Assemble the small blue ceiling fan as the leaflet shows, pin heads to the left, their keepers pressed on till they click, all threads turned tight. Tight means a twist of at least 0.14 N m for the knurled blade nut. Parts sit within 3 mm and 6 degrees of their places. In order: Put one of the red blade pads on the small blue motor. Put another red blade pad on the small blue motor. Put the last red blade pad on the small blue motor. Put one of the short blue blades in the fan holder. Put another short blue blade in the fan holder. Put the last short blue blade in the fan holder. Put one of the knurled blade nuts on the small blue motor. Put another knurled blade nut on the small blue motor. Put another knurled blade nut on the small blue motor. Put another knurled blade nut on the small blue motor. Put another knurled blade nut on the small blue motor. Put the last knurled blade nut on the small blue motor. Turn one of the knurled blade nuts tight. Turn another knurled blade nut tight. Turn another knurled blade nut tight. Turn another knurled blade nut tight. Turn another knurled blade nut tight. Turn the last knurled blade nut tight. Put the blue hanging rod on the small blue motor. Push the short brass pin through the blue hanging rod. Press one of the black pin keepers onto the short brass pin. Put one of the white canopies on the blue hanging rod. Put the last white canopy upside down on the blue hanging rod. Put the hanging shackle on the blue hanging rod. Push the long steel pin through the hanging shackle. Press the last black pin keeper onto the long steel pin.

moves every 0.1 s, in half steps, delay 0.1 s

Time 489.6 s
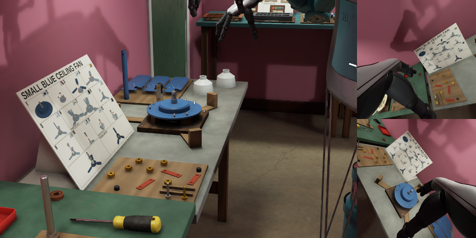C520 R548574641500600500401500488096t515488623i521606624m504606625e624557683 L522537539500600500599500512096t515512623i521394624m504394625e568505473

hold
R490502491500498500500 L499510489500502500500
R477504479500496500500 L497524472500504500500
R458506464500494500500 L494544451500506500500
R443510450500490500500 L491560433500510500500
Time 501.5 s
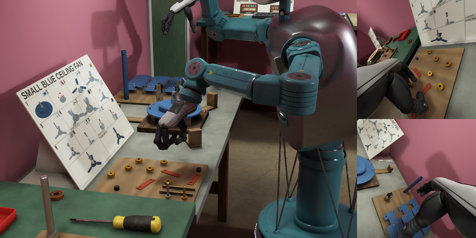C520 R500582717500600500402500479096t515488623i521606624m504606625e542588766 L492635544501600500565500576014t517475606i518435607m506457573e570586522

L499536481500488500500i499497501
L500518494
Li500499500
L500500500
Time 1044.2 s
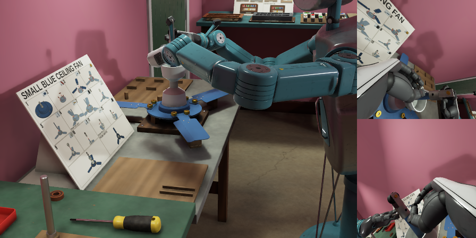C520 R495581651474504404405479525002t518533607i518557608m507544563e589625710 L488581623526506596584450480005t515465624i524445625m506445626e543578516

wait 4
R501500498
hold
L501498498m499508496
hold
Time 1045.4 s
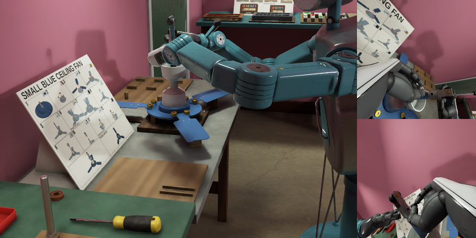C520 R495581651474505404405479525002t518533607i518557608m507544563e589625710 L488581623526505596584450480005t515464624i524445625m505445625e542578517

L503502519e495492511
L504500516
L503498511
L502500509
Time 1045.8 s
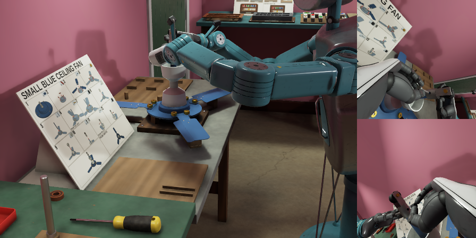C520 R495581651474505404405479525002t518533607i518557608m507544563e589624710 L489581627527505596584450479006t515466624i524445625m507445625e542577519

L502500509
L502500509t501489497
L502500509
L502500507m499507497
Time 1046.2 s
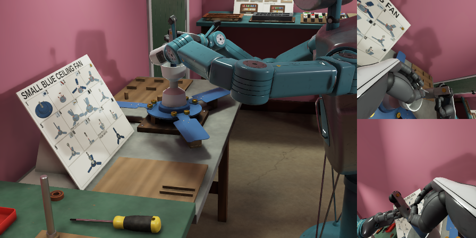C520 R495581651474505404405479525002t518533607i518557608m507544563e589625710 L490581629527505596584450479006t515465624i524445625m507445625e541576520

Li499504499
Lt500489497
hold
Li499505498
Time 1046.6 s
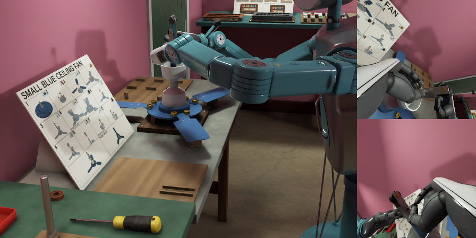C520 R495581651474505404405479525002t518533607i518557608m507544563e589624710 L490581630527505596584450479005t516465624i524445626m506445626e541576520

R501500498 L499500502
R498500491 L502500509
R494500484501498498500 L504500516
R493500481 L506500518
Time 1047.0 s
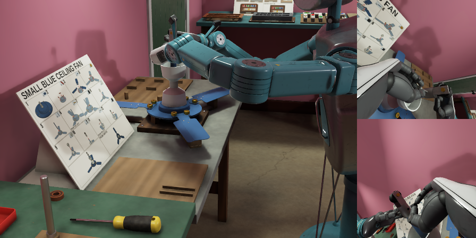C520 R495581650474505404405479525002t518533607i518557608m507544563e588624709 L490581631527505596584450479005t516465624i524445625m506445626e540576521

R494500484500498500500 L504500518
R496500491 L504500518
L504500516
L503500511
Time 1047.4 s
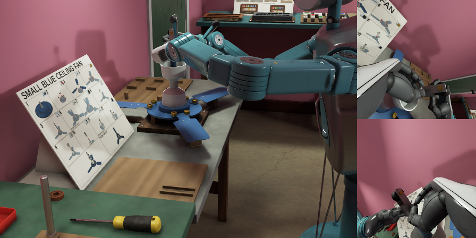C520 R494581647475505403405479523002t518533607i518557608m507544563e587624708 L491581635527505596584450479005t516465624i524445625m506445626e539575523

hold
Lt500491497i499502499m500506497
hold
R500500500 Lt500493498m500505498
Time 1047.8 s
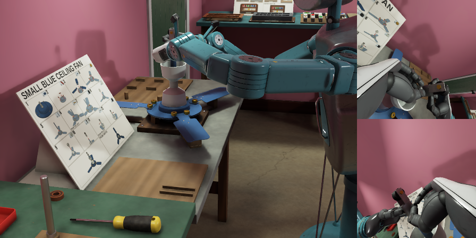C520 R494581647475505403405479523002t518533607i518557608m507544563e587624708 L491581636527505596584450479006t516465624i524445625m506445626e539574524

Lt500498500i500501500m500502500
Lt500501500i501500500m500499500
Lt500501500i500499500
Lt500501500i500498500m500498500
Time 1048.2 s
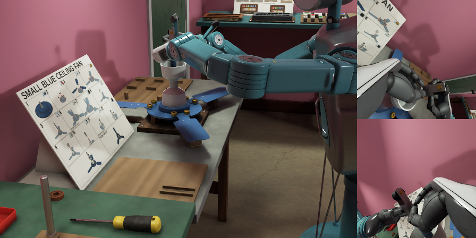C520 R494581647475505403405479523002t518533607i518557608m507544563e587624708 L491581636527505596584450479008t515467625i525444625m507444626e539574524

Lt500502500i500497500m500498500
Lt500504500i500494500m499494500
Lm500494499
Lt500500499
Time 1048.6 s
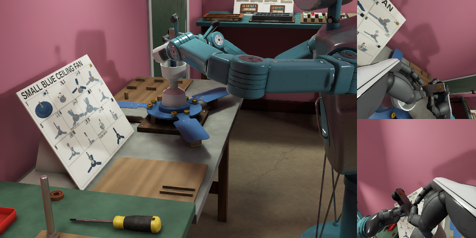C520 R494581647475505403405479523002t518533607i518557608m507544563e587624708 L491581635527505596584450479017t515471625i524439625m506438626e539574524

Lt500499500m500499500
L501500498
L498500491i499500500
L496500484
